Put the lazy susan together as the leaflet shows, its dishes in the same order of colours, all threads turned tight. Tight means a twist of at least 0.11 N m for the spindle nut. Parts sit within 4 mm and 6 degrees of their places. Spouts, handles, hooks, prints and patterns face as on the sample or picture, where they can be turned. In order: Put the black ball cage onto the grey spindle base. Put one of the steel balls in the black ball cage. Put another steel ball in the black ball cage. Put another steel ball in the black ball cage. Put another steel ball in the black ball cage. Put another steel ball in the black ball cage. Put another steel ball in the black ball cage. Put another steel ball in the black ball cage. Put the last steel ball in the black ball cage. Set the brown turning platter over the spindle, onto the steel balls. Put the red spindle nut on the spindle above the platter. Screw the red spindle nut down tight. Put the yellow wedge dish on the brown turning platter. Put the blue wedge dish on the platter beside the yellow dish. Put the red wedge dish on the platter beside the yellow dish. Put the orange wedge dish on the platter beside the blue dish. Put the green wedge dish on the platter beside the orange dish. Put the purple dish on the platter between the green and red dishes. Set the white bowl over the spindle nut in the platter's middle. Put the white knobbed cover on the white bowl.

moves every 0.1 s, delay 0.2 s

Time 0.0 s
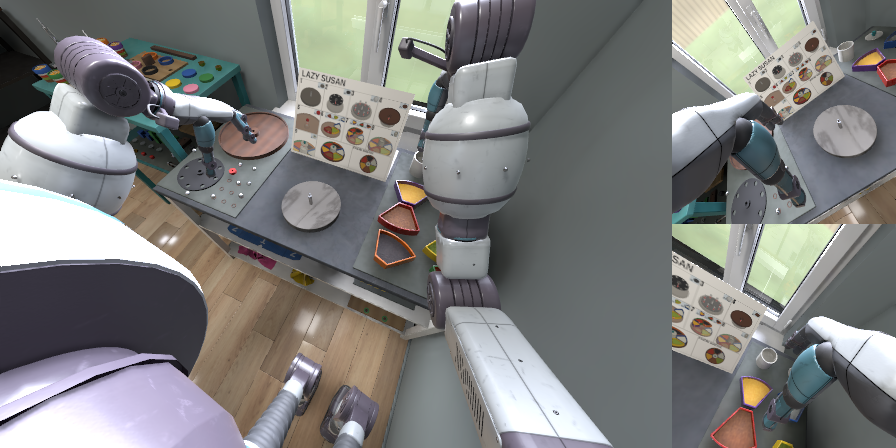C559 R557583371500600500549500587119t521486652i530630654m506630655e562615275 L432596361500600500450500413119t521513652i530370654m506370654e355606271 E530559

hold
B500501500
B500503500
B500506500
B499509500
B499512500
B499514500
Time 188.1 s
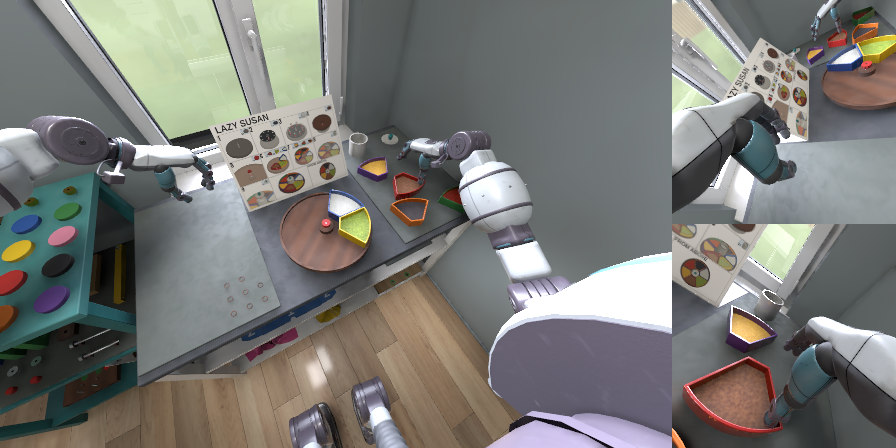C556 R572649418492598516455482587114t520490653i530625655m505625655e615626281 L401615357501600500441501420042t522473653i534411655m509410655e342534236 E478556

R490488480493497496500t501500500
R486497471493497496500
R486504470494496497500
R489505476495497498500
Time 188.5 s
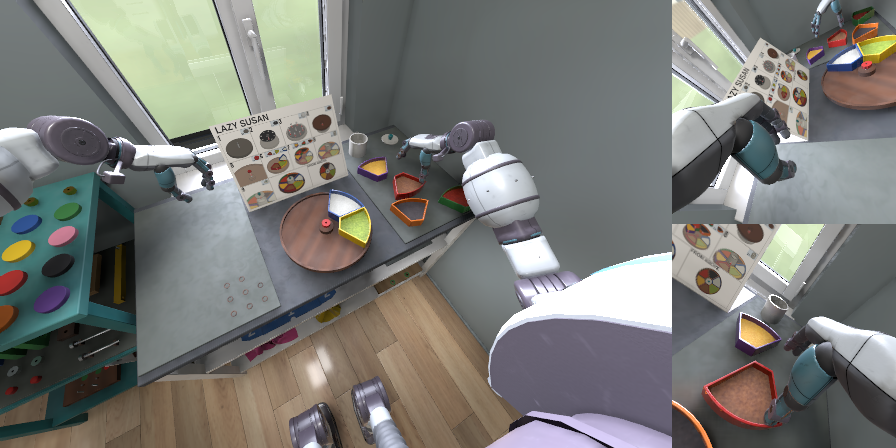C556 R569644412495600509451490587113t521492653i530625655m505625655e618623283 L401615357501600500441501420042t522473653i534411655m509410655e342534236 E478556

R493506485495498498500
R497506493496498498500
R499504498
R499502500499499500500
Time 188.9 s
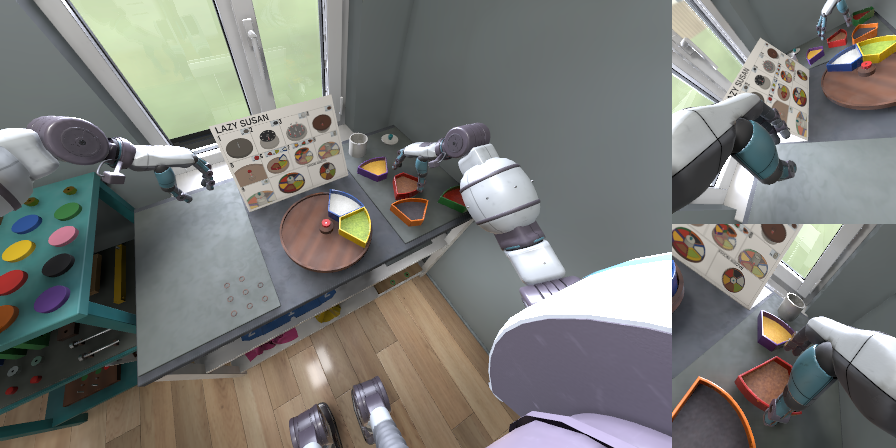C556 R565646403499600502447498585113t521491653i530625655m505625655e621623280 L401615358501600500441501420042t522473653i534411655m509410655e342534236 E478556

R500501500499500500500
R500500500
hold
hold
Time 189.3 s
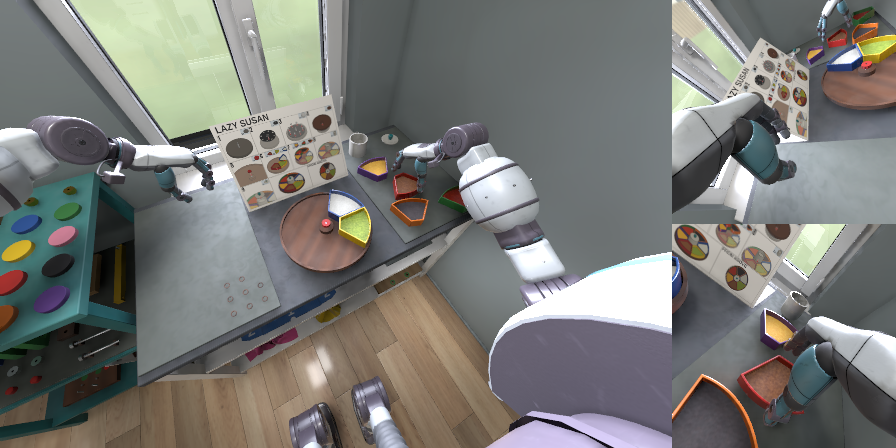C556 R565647403500600500447500585113t521491653i530625655m505625655e621622280 L401615357501600500441501420042t522473653i534411655m509410655e342534236 E478556

hold
R500502501500502500500
R501505501500504500500
R501508501500504500500
R501510501500503500500
R500513501e494506496
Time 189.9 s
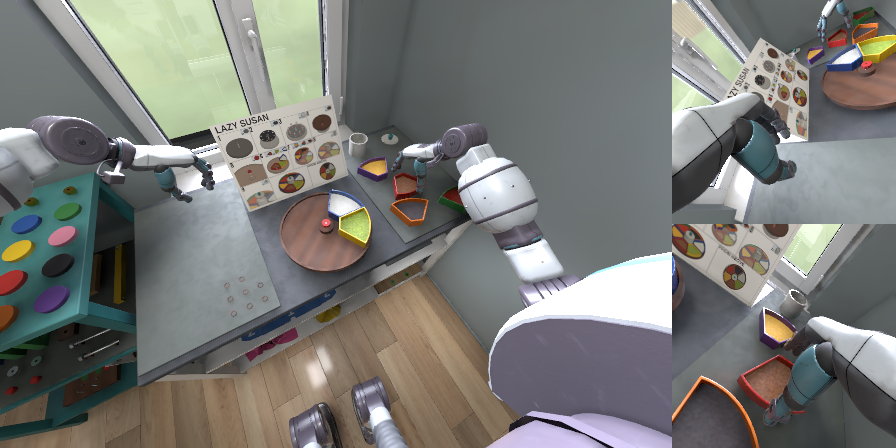C556 R565648403500600500449500586113t521491653i530625655m505625655e620623280 L401615357501600500441501420042t522473653i534411655m509410655e342534236 E478556

R500515501t500503500i500501499m500498500
R500513500t500506500i500498499m500495500
R500509500i500497499
R500505500t500505500i500495500m500495500
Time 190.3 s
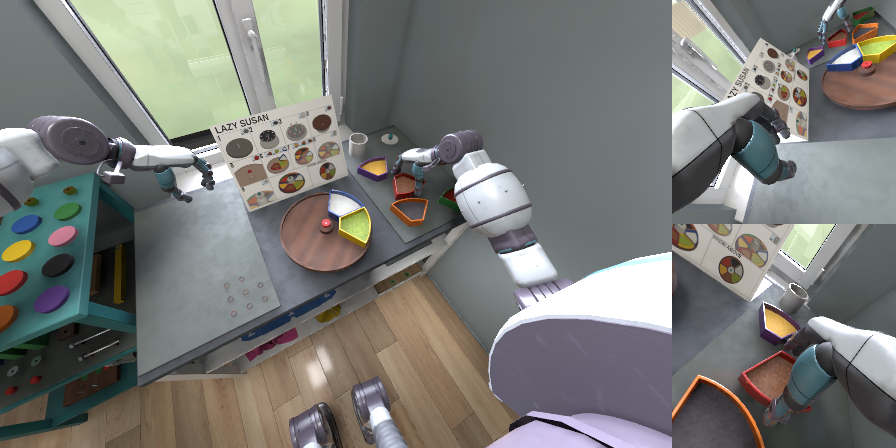C556 R565653403499600500451500587112t521492653i530625655m505625655e618625279 L401615357501600500441501420042t522473653i534411655m509410655e342534236 E478556

R500502500t500505500i500494500m500495500
Rt500501500i500494500m500495500
Ri500495500m500495500
R500500500t500505501i500498501m500499500
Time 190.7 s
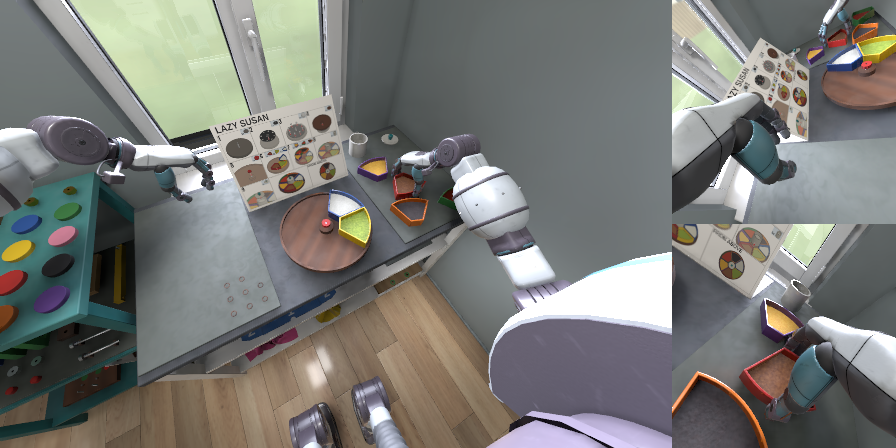C556 R565655403500600500451500587101t521498653i530619655m505619655e618625278 L401615358501600500441501420042t522473653i534411655m509410655e342534236 E478556

Rt500515501i500494501m500498500
Rt501524501i500489501m500495500
Rt501525501i500486501m500493500
Ri500485501m500492500
Rt501523500
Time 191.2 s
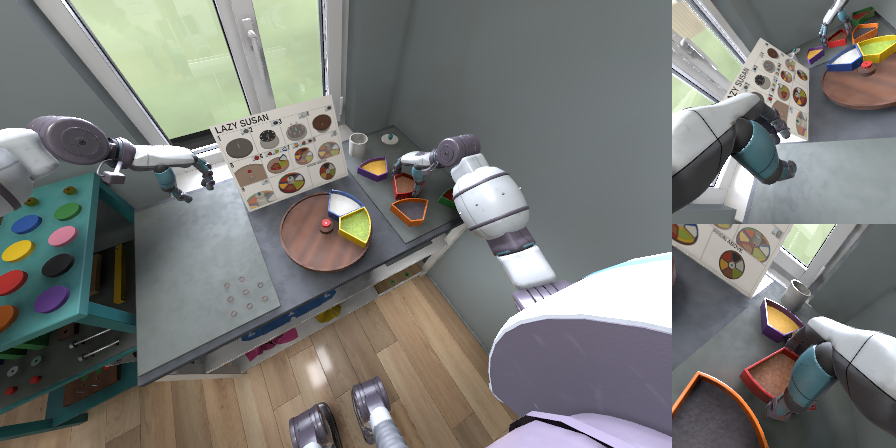C556 R566655403500600500451500587095t521501653i530617655m505617654e618625278 L401615358501600500441501420042t522473653i534411655m509410655e342534236 E478556

R500499500
R500494500
R500485500
R498469499
R495456497
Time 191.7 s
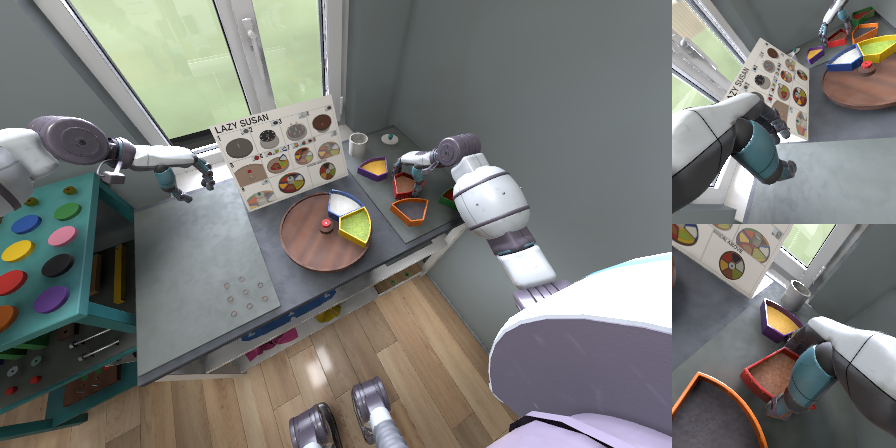C556 R565654403500600500451500587095t521502653i530617655m506617654e618625278 L401615357501600500441501420042t522473653i534411655m509410655e342534236 E478556

R488449492
R479451487e499495512
R467464479
R458478473
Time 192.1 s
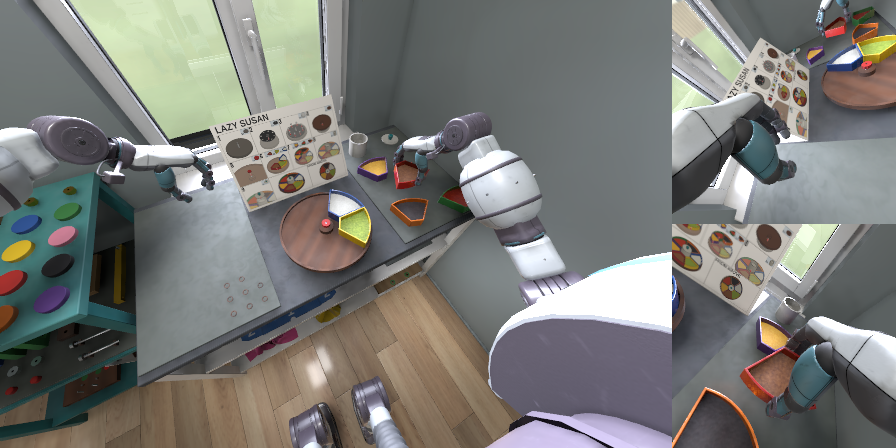C556 R562637401500600500451499587095t521502653i530617655m506617654e620622282 L401615357501600500441501420042t522473653i534411655m509410655e342534236 E478556

R454490467
R455497464
R458500461
R460501459e484516487
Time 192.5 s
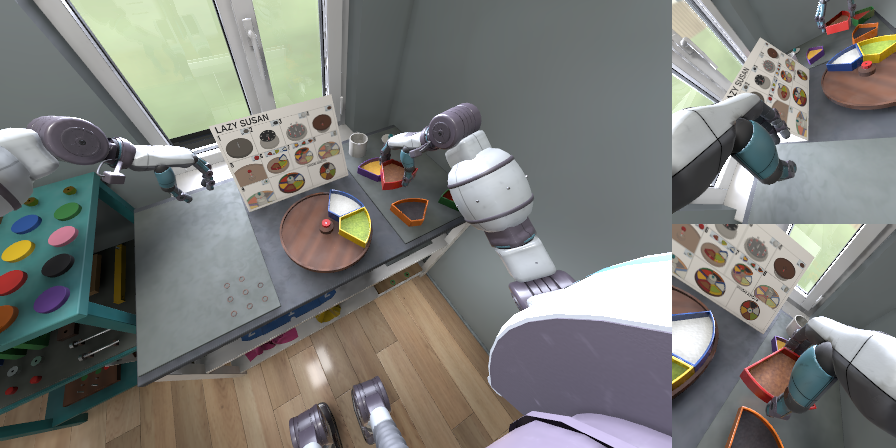C556 R545629389500600500451500587095t521502653i530617655m506617654e617624283 L401615357501600500441501420042t522473653i534411655m509410655e342534236 E478556

R462500457
R463501455
R466500454499500500500
R467500452
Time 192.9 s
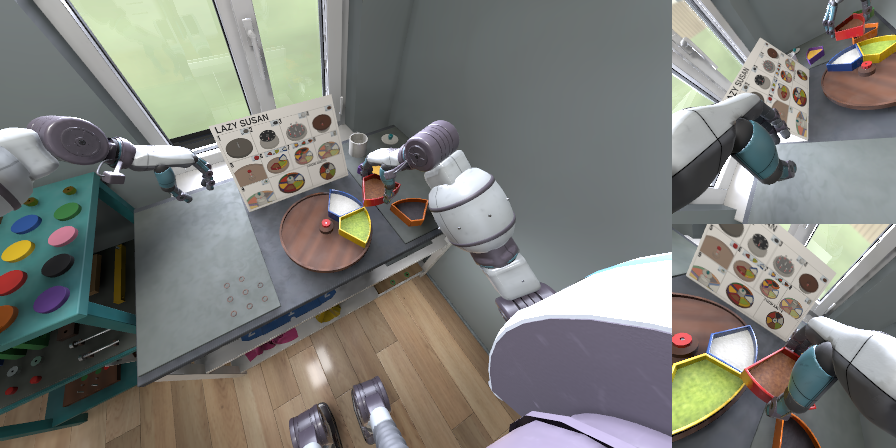C556 R529629371500600500451500587095t521502653i530617655m506617654e611630278 L401615357501600500441501420042t522473653i534411655m509410655e342534236 E478556

R468500451
R469501451
R469502452
R470502453
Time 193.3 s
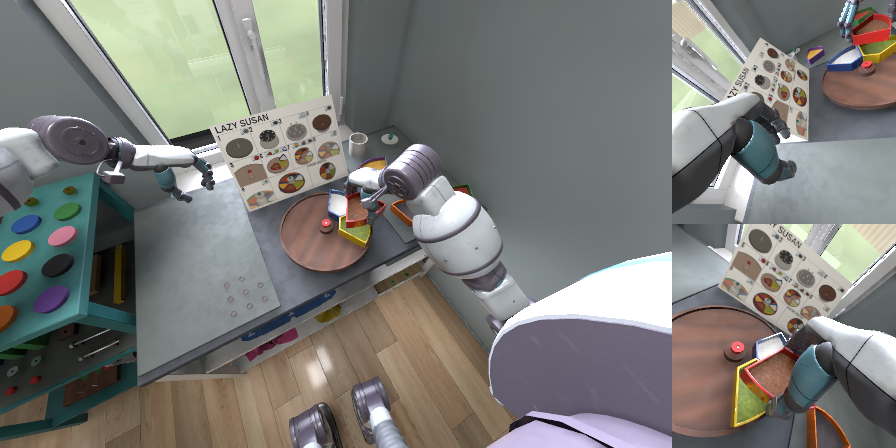C556 R515629351500600500451500587095t521502653i530617655m506617654e606635271 L401615357501600500441501420042t522473653i534411655m509410655e342534236 E478556

R473503458
R478505466
R486505477
R492504487
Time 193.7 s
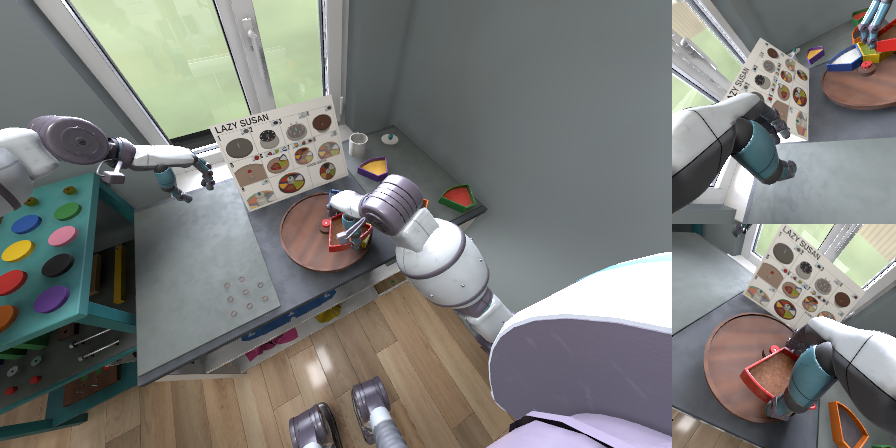C556 R504631333500600500451500587095t521502653i530617655m506617655e600640264 L402615357501600500441501420042t522473653i534411655m509410655e342534236 E478556

R497503495
R499502499
R500501500
hold
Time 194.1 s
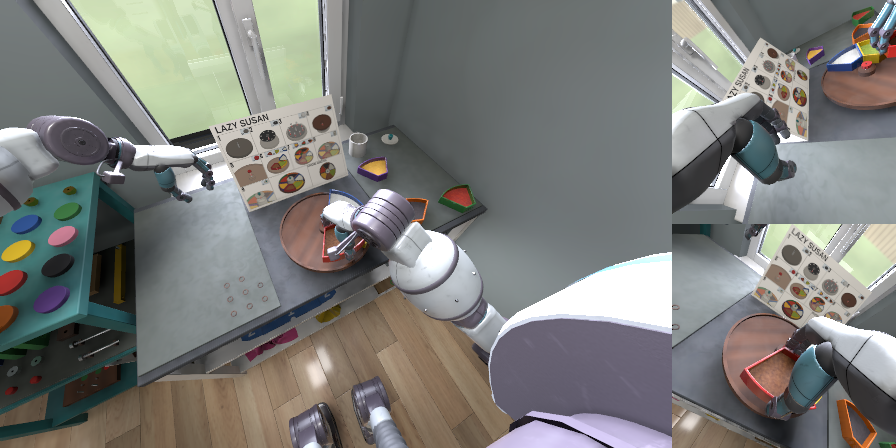C556 R500633328500600500451500587095t521502653i530617655m506617654e597642260 L401615357501600500441501420042t522473653i534411655m509410655e342534236 E478556

hold
hold
R500499500
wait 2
R499500498499501500500
R497502497499502501500
R497507498
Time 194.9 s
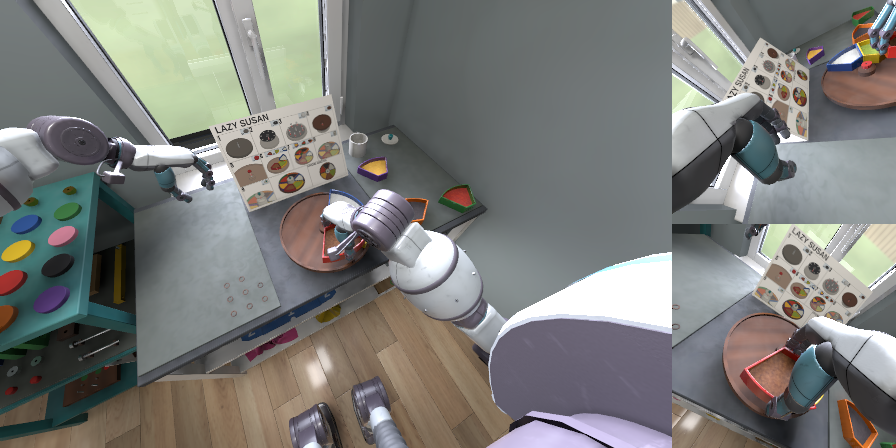C556 R500633328500600499451500587095t521502653i530617655m506617654e597642260 L401615357501600500441501420042t522473653i534411655m509410655e342534236 E478556

R499511499
R501512500
R501512501
R501511502
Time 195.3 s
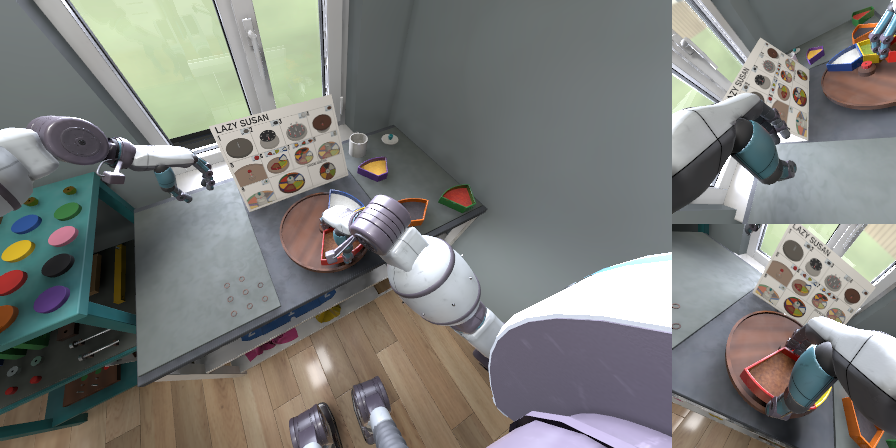C556 R500637327499600498453501588095t521502653i530617655m506617654e597642257 L402615357501600500441501420042t522473653i534411655m509410655e342534236 E478556

R501510502
R501508501
R501507500
R501505499
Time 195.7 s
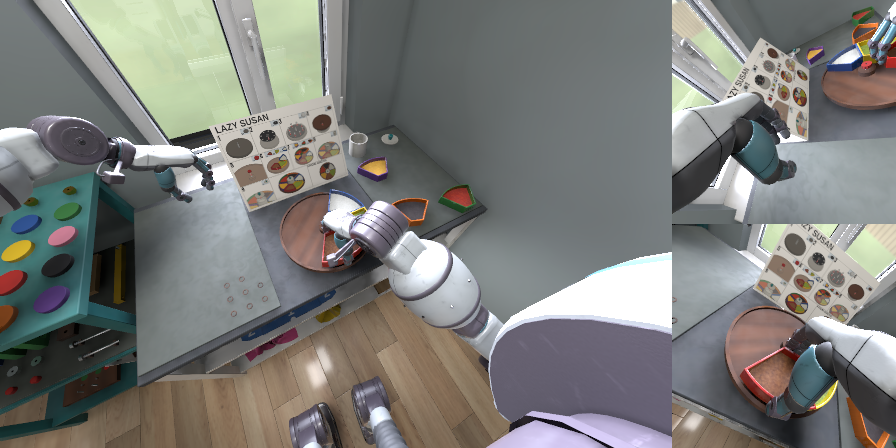C556 R500642328499600498453501588095t521502653i530617655m506617654e599642254 L401615357501600500441501420042t522473653i534411655m509410655e342534236 E478556

R501504499
R501502500
hold
R500499500
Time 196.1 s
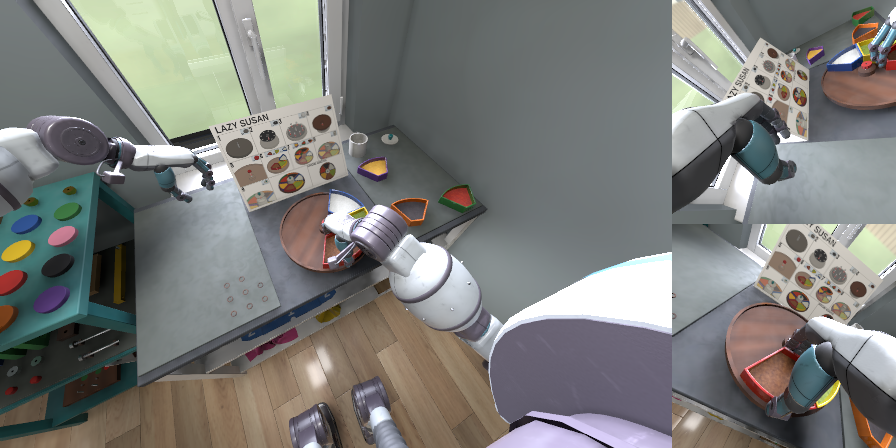C556 R500644328499600498453501588095t521502653i530617655m506617654e600642252 L401615357501600500441501420042t522473653i534411655m509410655e342534236 E478556

hold
hold
R500500500
R500501500
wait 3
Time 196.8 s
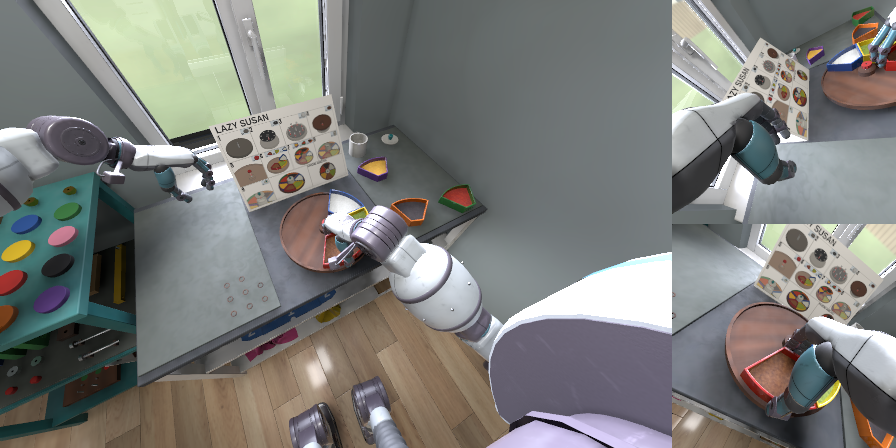C556 R500644328499600498453501588095t521502653i530617655m506617654e601642251 L401615357501600500441501420042t522473653i534411655m509410655e342534236 E478556

R500500500
R500501500
hold
hold
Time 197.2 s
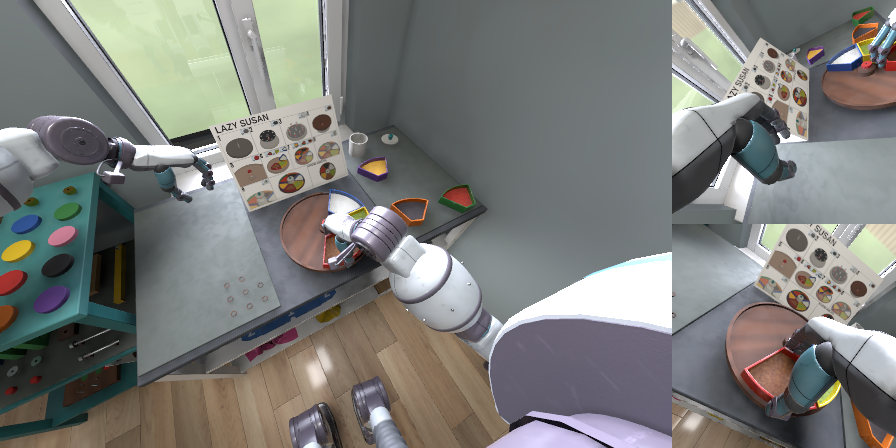C556 R500645328499600499453501588095t521502653i530617655m506617654e601642251 L401615357501600500441501420042t522473653i534411655m509410655e342534236 E478556

R500501500t500515501i499489501m501494500
R500500500t500504500i500497500m500498500
Rt500499500i500501500m500501500
R500498500
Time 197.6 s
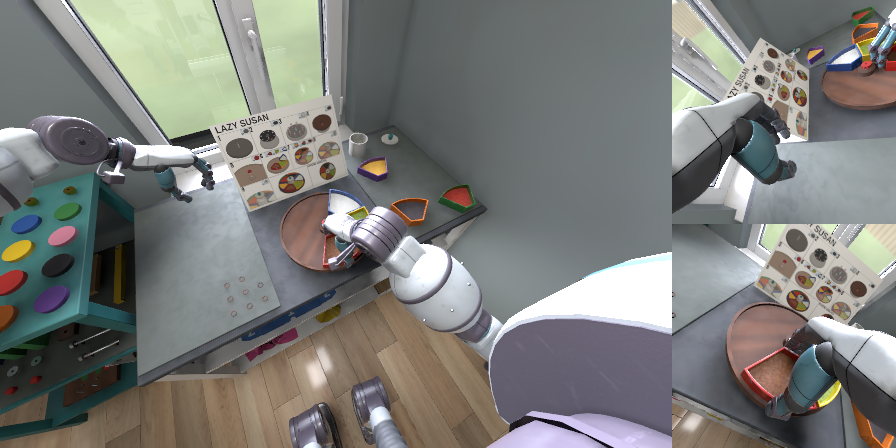C556 R500645328498600499453500588095t521501653i530617655m506617654e601642251 L401615357501600500441501420042t522473653i534411655m509410655e342534236 E478556

R500492500i500501500m500501500
R500486500
R502481502500502500500t500499500i500502500m500502500
R508479505500505499500t500494500i500505500m500506500
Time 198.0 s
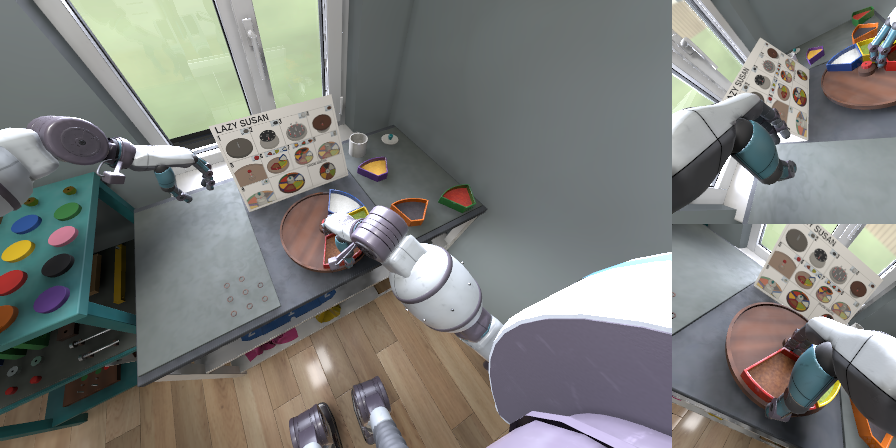C556 R501644328499600498453501588099t521499653i530618654m506618654e601642252 L401615357501600500441501420042t522473653i534411655m509410655e342534236 E478556

R520483513500507499500t500492500i500507500m500507500
R533489521500507500500i500504500m500504500
R543496527500507500500
R547499530501506500500
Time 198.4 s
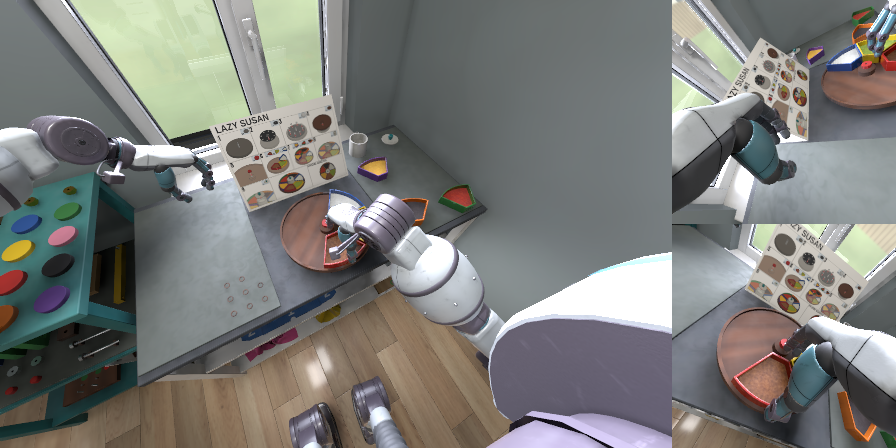C556 R504636330499600499458501591109t521494653i530624654m506623655e599642256 L402615357501600500441501420042t522473653i534411655m509410655e342534236 E478556

R548502531501505499500
R548504531500504499500
R547505531500504500500
R548506531501504500500
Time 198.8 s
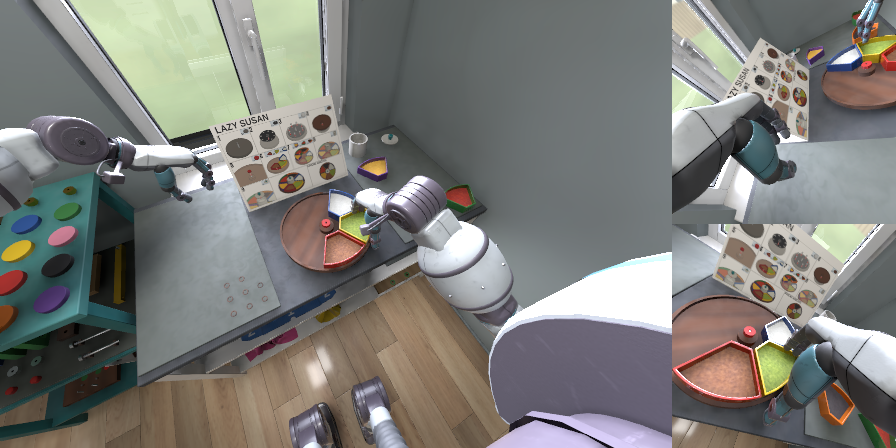C556 R523635342499600499466500594113t521491653i530625654m506625654e610637255 L401615357501600500441501420042t522473653i534411655m509410655e342534236 E478556

R548506530501505499500
R548507530501505499500
R547509530501506500500
R545512529501506500500
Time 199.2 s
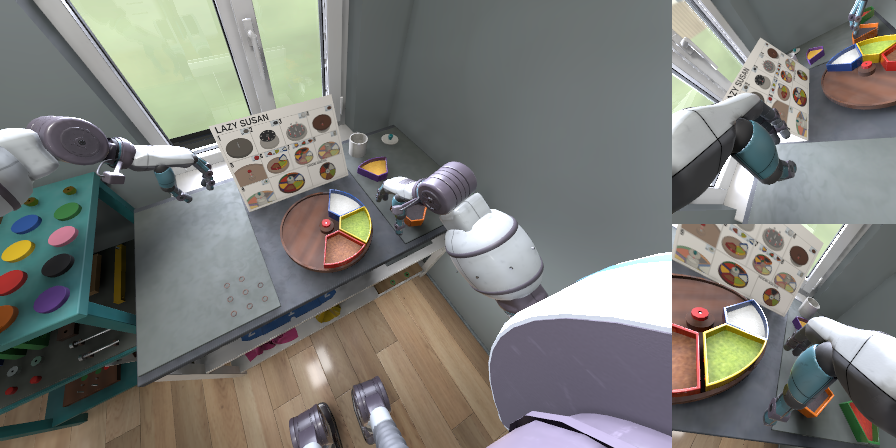C556 R543637355499600499472501596113t521491653i530625654m506625654e620631253 L401615357501600500441501420042t522473653i534411655m509410655e342534236 E478556

R538514524501506499500
R530515519500507499500
R519513512500506499500e495504496
R509510506501504499500
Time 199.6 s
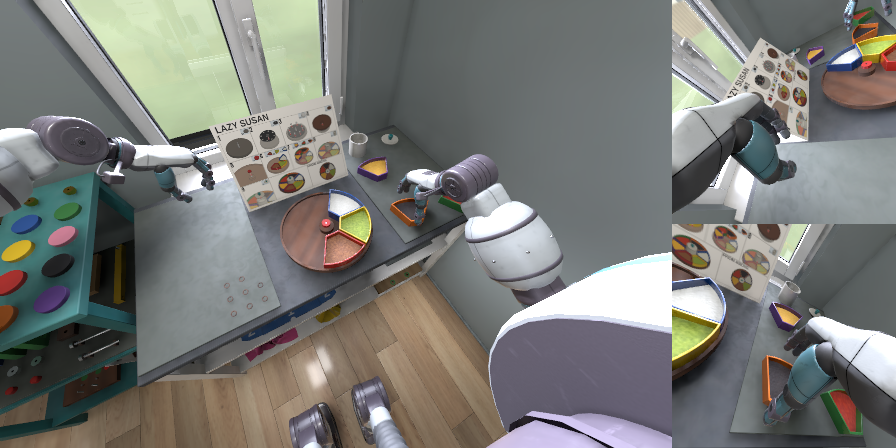C556 R561642367499600500480500598113t521491653i530625654m506625654e625628251 L401615357501600500441501420042t522473653i534411655m509410655e342534236 E478556

R502507501501502499500
hold
R500501500500501500500
hold
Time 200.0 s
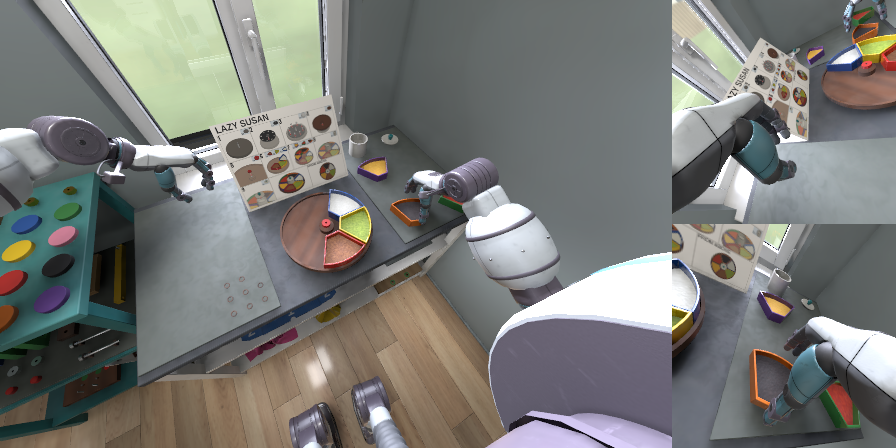C556 R567647371499600500486500599113t521491653i530625654m506625654e623629250 L401615358501600500441501420042t522473653i534411655m509410655e342534236 E478556

hold
hold
hold
R498504500501499499500
R497510500
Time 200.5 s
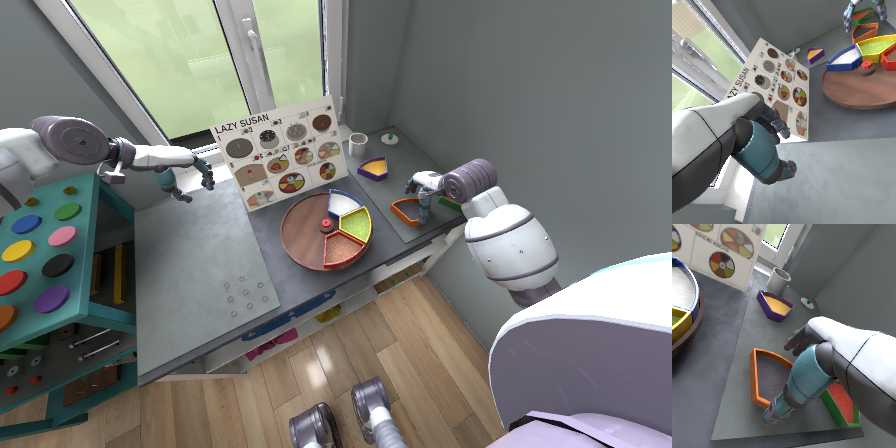C556 R567647371499600500487500599113t521491653i530625654m506625654e623630250 L401615358501600500441501420042t522473653i534411655m509410655e342534236 E478556

R498516500
R499517500t500502500i500498500m500498500
R500515500t500505500i500495500m500495500
R500511500i500495500
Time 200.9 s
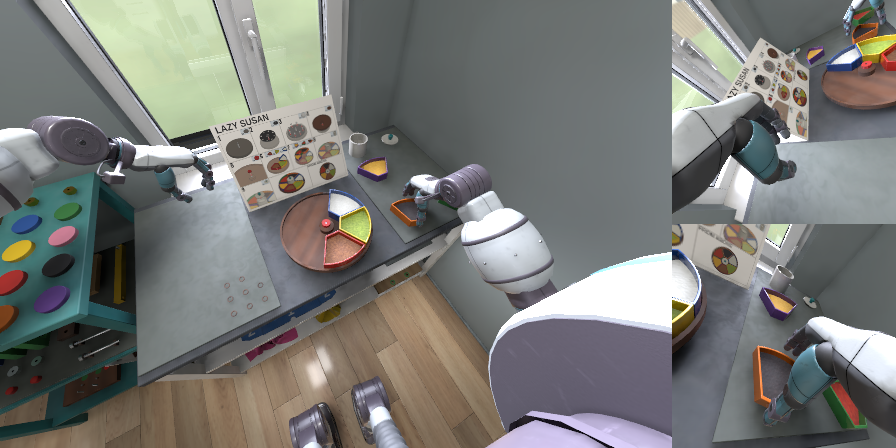C556 R566652371500600500486500599113t521491653i530625654m506625654e622630249 L401615358501600500441501420042t522473653i534411655m509410655e342534236 E478556

Rt500504500i500495500m500495500
R500502500t500504500i500495500m500495500
Rt500504500i500495500m500495500
Rt500499500i500495500m500495500
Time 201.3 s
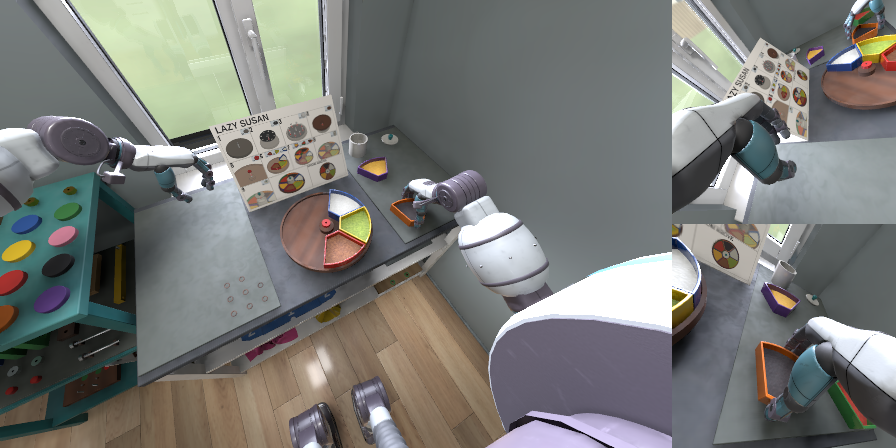C556 R566655371500600501486499599101t522497653i530618655m506619654e621631247 L401615358501600500441501420042t522473653i534411655m509410655e342534236 E478556

Ri500500501m500495500
Rt500504500i500497500m500499500
Rt500515501i500493501m500498500
Rt501524501i500487500m500496500
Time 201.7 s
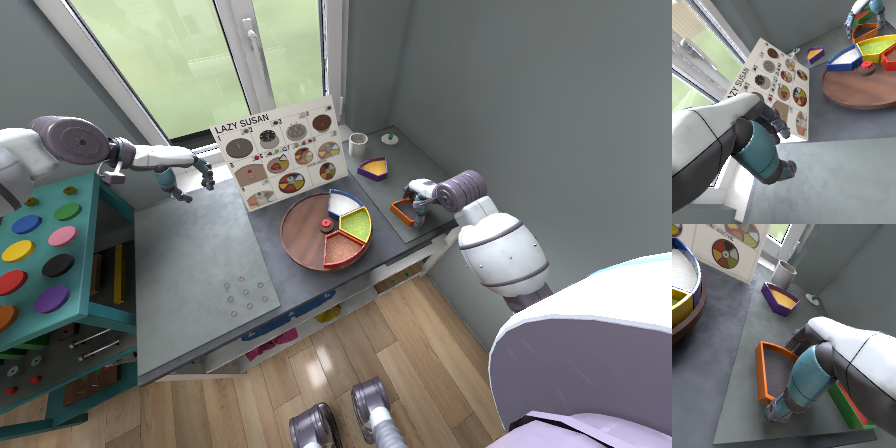C556 R566655371500600501486499599098t521496653i530615655m506614654e621631247 L401615358501600500441501420042t522473653i534411655m509410655e342534236 E478556

Rt501524501i500486501m500494500
Rt501523501i499484501m500492500
R500499500
R500494500
R499486500500499500500i500485500
R495472500500497500500
R489460500500495500500
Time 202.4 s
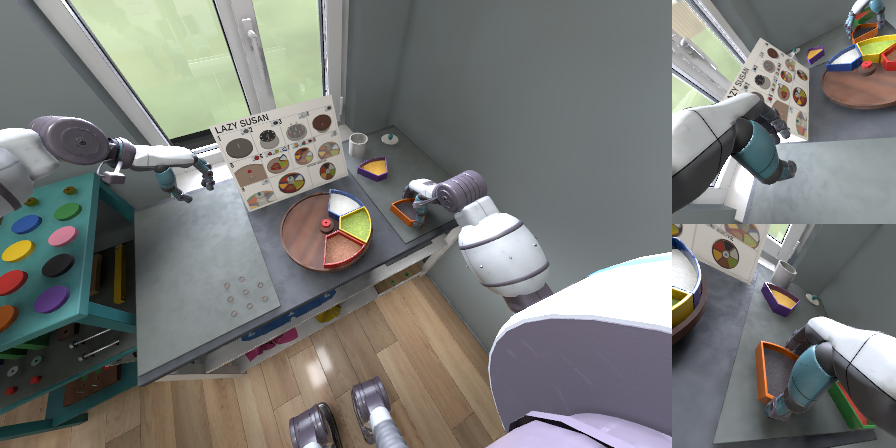C556 R566655371500600500486500599094t522500653i530614655m505614655e621631247 L401615357501600500441501420042t522473653i534411655m509410655e342534236 E478556

R478456500500494500500
R467460500500494500500
R456469500500494500500
R450477500500494500500
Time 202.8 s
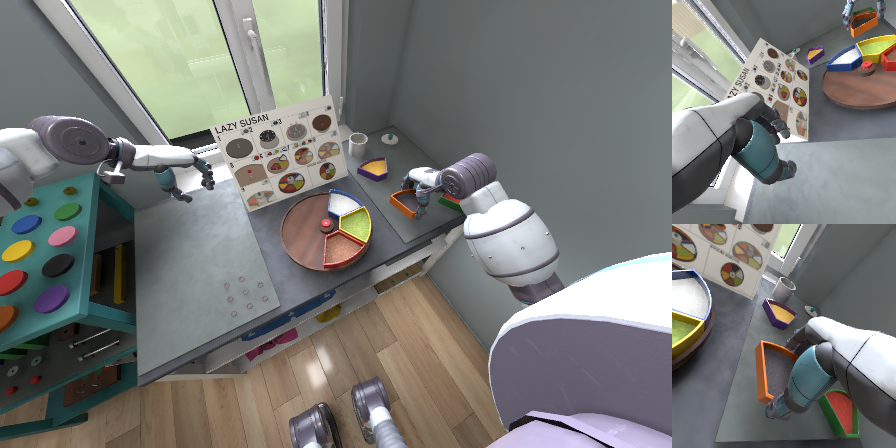C556 R561641371500600501480499598094t522500653i530614655m506614655e624628255 L401615358501600500441501420042t522473653i534411655m509410655e342534236 E478556

R447484499500494500500
R446489499500495500500
R445494499500496501500
R444497499500496501500
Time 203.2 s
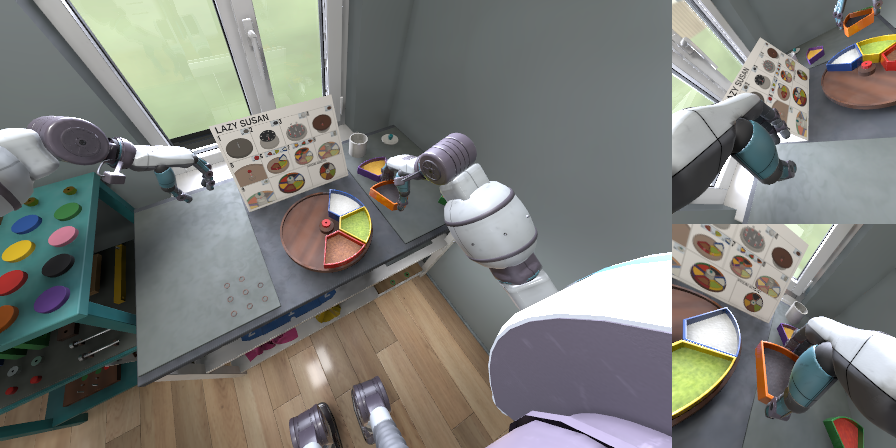C556 R541631370501600501471499596094t522500653i530614655m506614655e617629269 L401615357501600500441501420042t522473653i534411655m509410655e342534236 E478556

R444499499500496500500
R445500499500497500500
R445501499500497501500
R444502499500496501500
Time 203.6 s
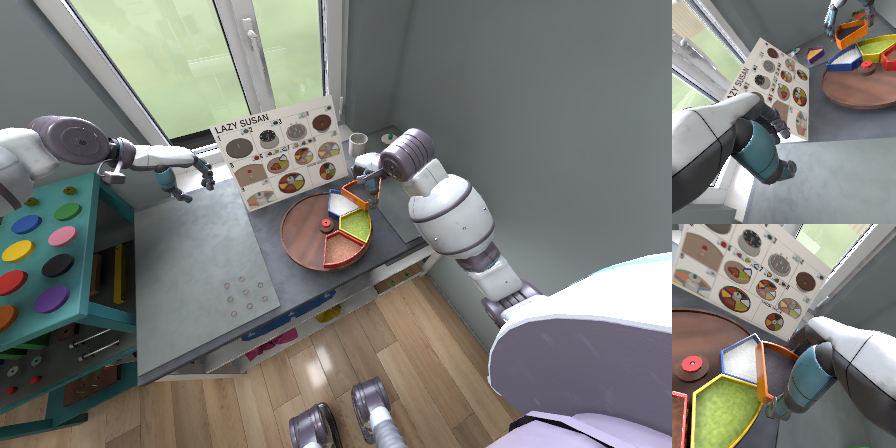C556 R518630370501600501466499594094t522500653i530614655m506614655e602633281 L401615357501600500441501420042t522473653i534411655m509410655e342534236 E478556

R445502499500496501500
R447503499501496500500
R454504499501496500500
R464504499500495501500
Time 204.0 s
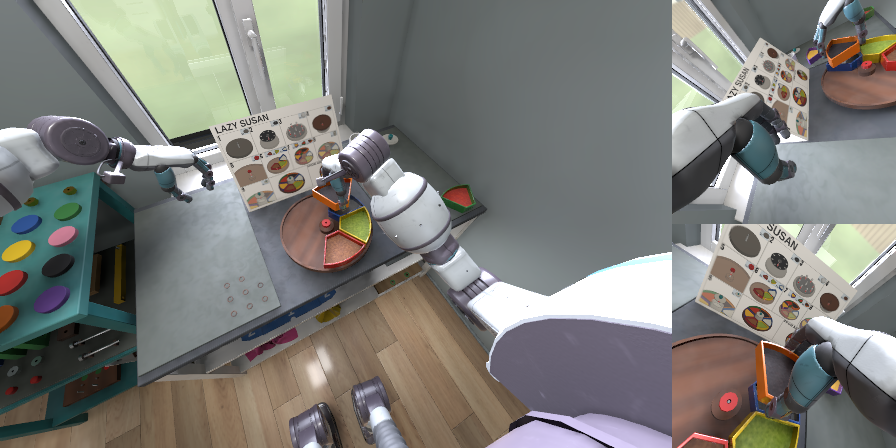C556 R495631369501600500461500592094t522500653i530614655m506614655e585636289 L401615357501600500441501420042t522473653i534411655m509410655e342534236 E478556

R477503499500496501500
R488504499500497501500
R495502500501498501500
R499501500500498501500
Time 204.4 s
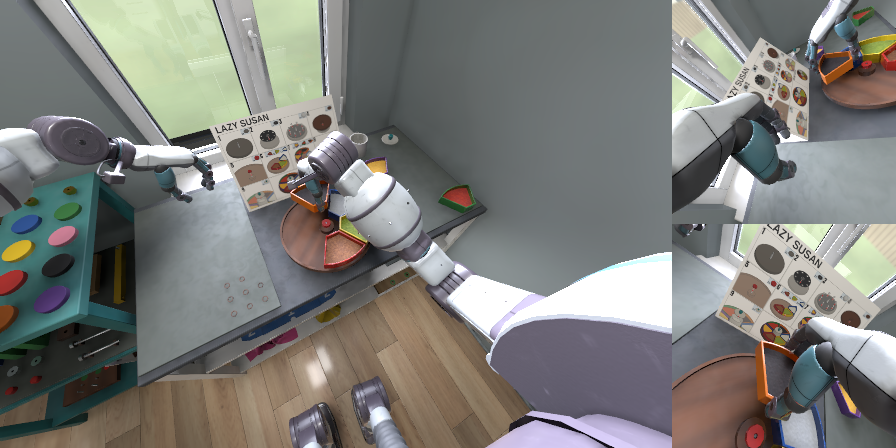C556 R479633369501600501456500590094t522500653i530614655m506614655e574636293 L402615357501600500441501420042t522473653i534411655m509410655e343534236 E478556

R500500500500499500500
hold
hold
hold
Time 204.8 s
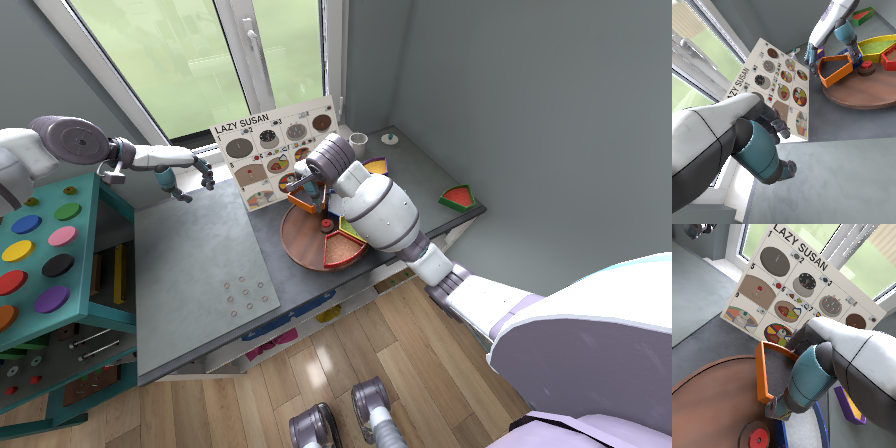C556 R478634369500600501454499589094t522500653i530614655m506614655e574637292 L401615357501600500441501420042t522473653i534411655m509410655e342534236 E478556

hold
R502500500
R503502500501500499500
R502507500
R500511499
R500513499
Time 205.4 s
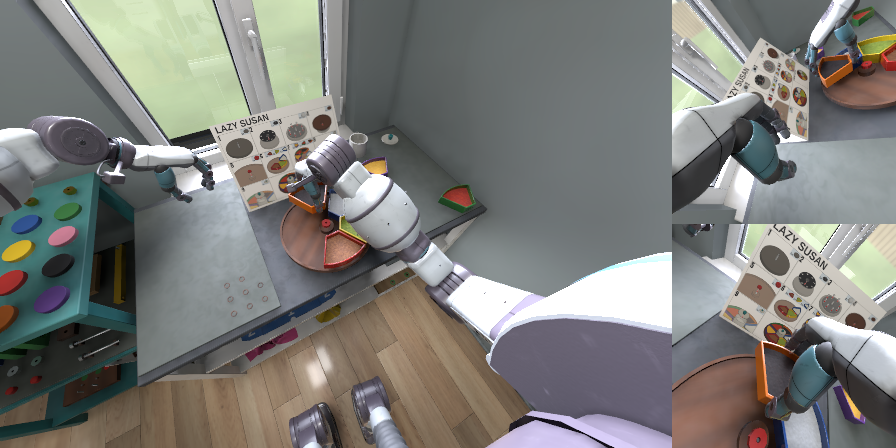C556 R479634369501600502454499589094t522500653i530614655m506614655e575637292 L401615357501600500441501420042t522473653i534411655m509410655e342534236 E478556

R501512499
R502511499
R502510500
R502508501
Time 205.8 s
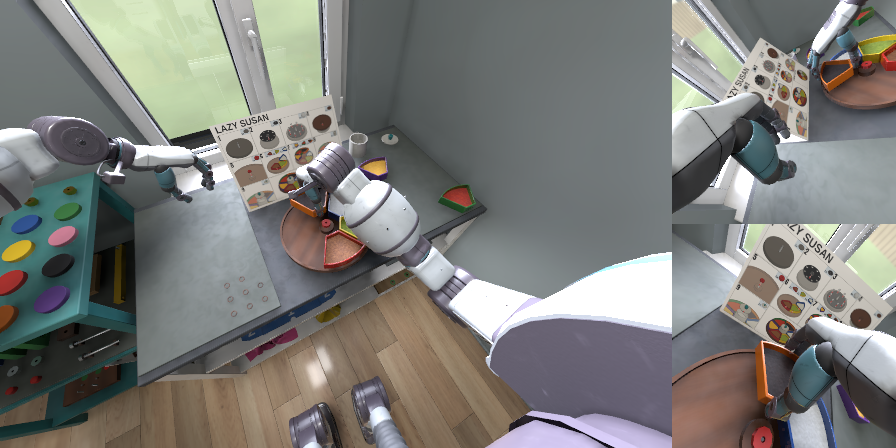C556 R479639369501600502454499589094t522500653i530614655m506614655e576638290 L401615357501600500441501420042t522473653i534411655m509410655e342534236 E478556

R501507501
R501505501
R500504500
R500502500
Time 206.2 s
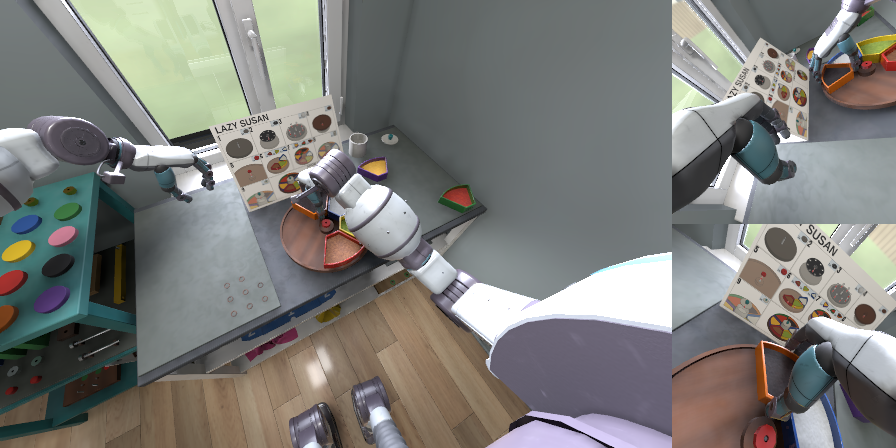C556 R479643369501600502454499589094t522500653i530614655m506614655e578638288 L401615357501600500441501420042t522473653i534411655m509410655e342534236 E478556

hold
hold
hold
R500500500
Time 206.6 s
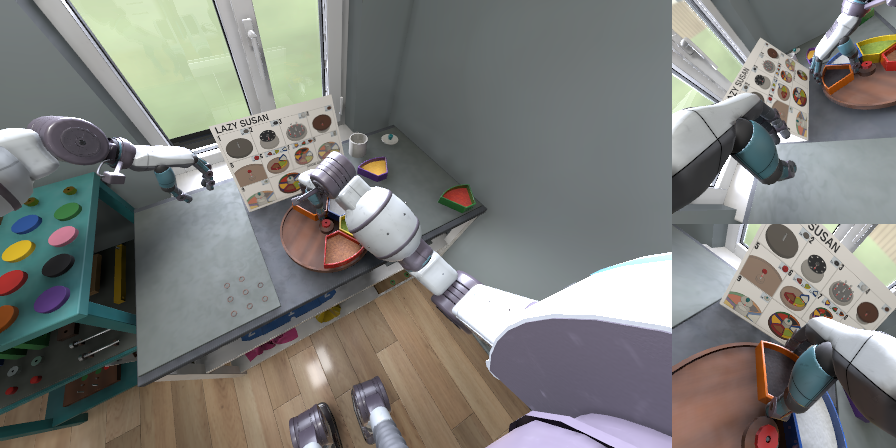C556 R480645369501600502454499589094t522500653i530614655m506614655e578639287 L401615358501600500441501420042t522473653i534411655m509410655e342534236 E478556

R500501500
hold
hold
Rt500512501i499492501m500497500
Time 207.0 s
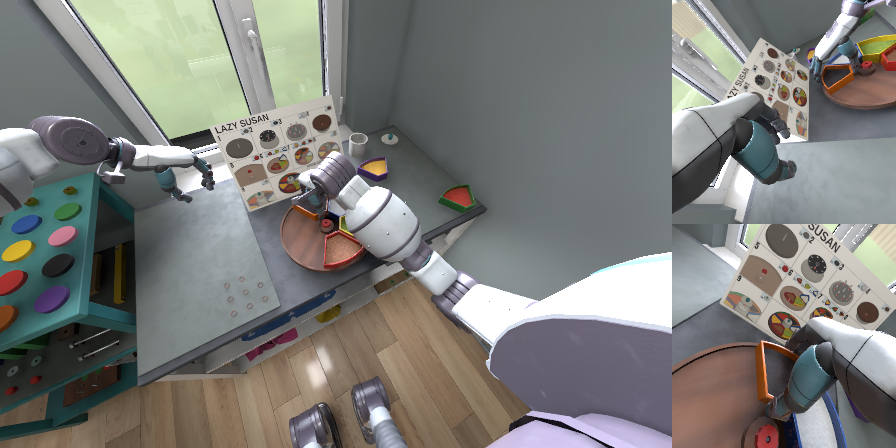C556 R480645369501600502454499589094t522500653i530614655m506614655e578639287 L401615358501600500441501420042t522473653i534411655m509410655e342534236 E478556

Rt501500500i500500501m500499500
R500500500t500499500i500501500m500501500
R500498500
R500493500t500499500i500501500m500501500
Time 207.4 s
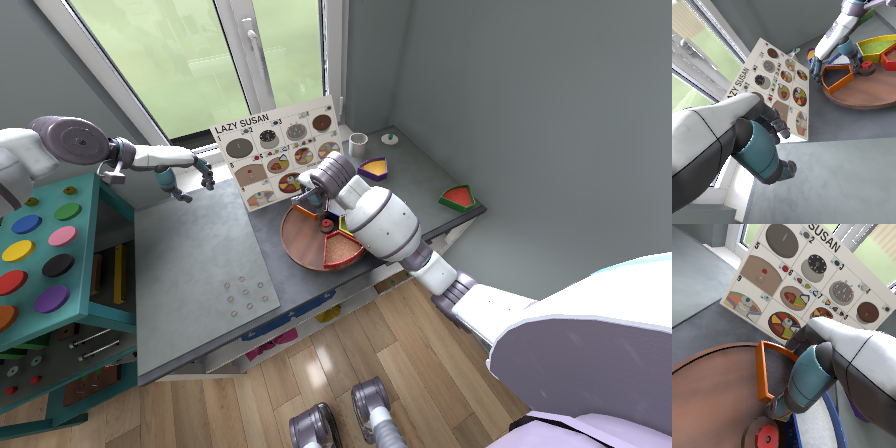C556 R480645369501600502454499589096t522499653i530615655m506615655e578639287 L401615358501600500441501420042t522473653i534411655m509410655e342534236 E478556

R501487500i500499500
R502482500t500497500i500503500m500504500
R507482501t500493500i500508500m500509500
R519485502501501498500
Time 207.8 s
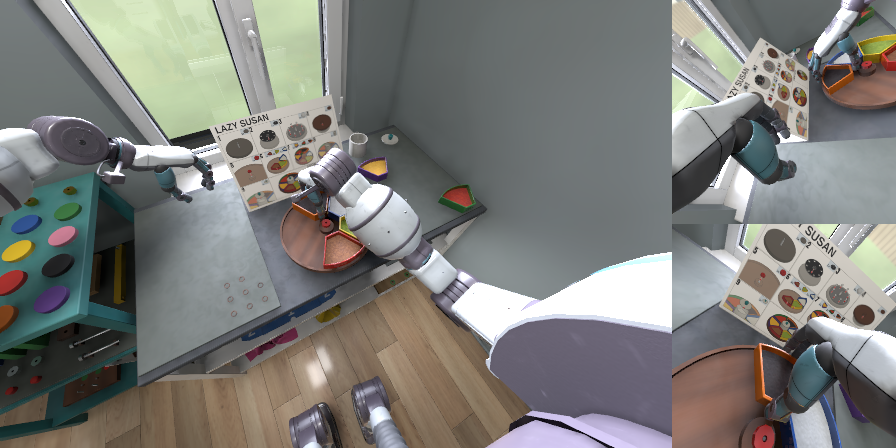C556 R480641369501600502454499589098t522497653i530616655m506616655e577638288 L401615358501600500441501420042t522473653i534411655m509410655e342534236 E478556

R533490504t500497500
R546495505500501498500
R553498506500501498500
R555500507
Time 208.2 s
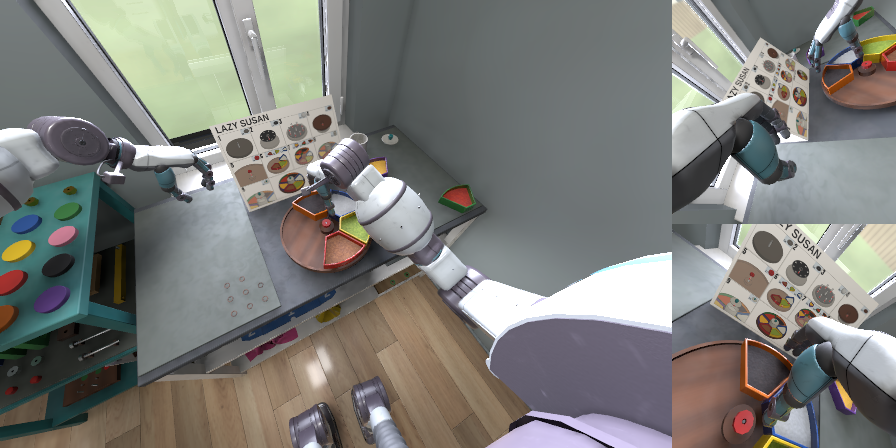C556 R490636370503600503455498589113t522491653i530624655m505625655e582636290 L402615357501600500441501420042t522473653i534411655m509410655e343534236 E478556

R555501507500500499500
R555502507500500498500
R555503507
R555504507501501499500
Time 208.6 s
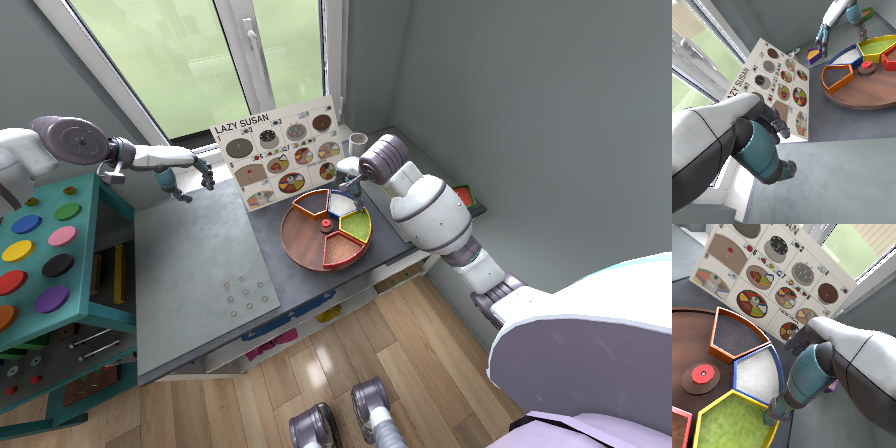C556 R512636373505600503455499589113t522491653i530624655m505625655e600633285 L401615358501600500441501420042t522473653i534411655m509410655e342534236 E478556

R555504507
R555504506500500499500
R555504506500500498500
R555505507
